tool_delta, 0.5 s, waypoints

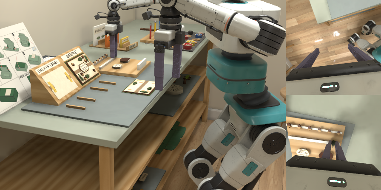R -142 574 2074, 0 100 0, 29 0 96, 18. L 87 419 1230, 0 100 0, 44 0 90, 126. Base. Camera 626, 1 36 93, 100 -2 0

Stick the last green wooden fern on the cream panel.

R440433470500500500493 L500500500 B500500500
